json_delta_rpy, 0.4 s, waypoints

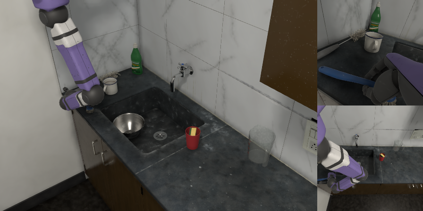R 145 230 873, 0 47 -88, 99 10 5, 7, tips 15 36 121, 23 60 122, 6 55 122, -8 28 69, -17 30 59. Base. Camera -428 -1358 2039, 46 67 -59, 81 -58 -3

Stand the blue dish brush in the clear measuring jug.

{"arm": {"position": {"x": 11.7, "y": -5.2, "z": 44.6}, "rotation": {"roll": -1.0, "pitch": -1.0, "yaw": 0.1}, "grip": 0.00, "thumb": {"thumb_x": 0.0, "thumb_y": 13.0, "thumb_z": -5.0}, "index": {"index_x": -0.9, "index_y": -7.1, "index_z": -2.0}, "middle": {"middle_x": -0.4, "middle_y": -6.2, "middle_z": -3.1}, "ring": {"ring_x": 0.0, "ring_y": -0.5, "ring_z": -4.0}, "little": {"little_x": 0.7, "little_y": 0.5, "little_z": -1.1}}}
